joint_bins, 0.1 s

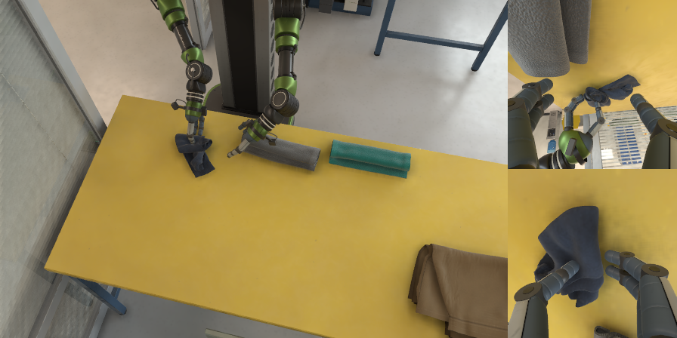R joints -38 -9 82 -62 -36 -103, 464 -36 828, 35 0 -94, -94 -1 -35, 35, tips 0 -27 145, 12 25 147, -12 25 147. L joints 11 -6 85 60 -51 146, 481 133 876, 4 -63 -78, 98 -12 14, 106, tips 0 62 145, 12 -61 147, -12 -61 147. Torso joints 778. Base. Camera 1323 444 2328, -45 -14 -88, -24 97 -3

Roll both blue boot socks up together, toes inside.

127 128 126 120 128 135 55 128 130 128 128 127 128 128 127 128 128 128 128 128 128 128 215 128 128 128 128 128 128 128 128 128 128 128 128 128
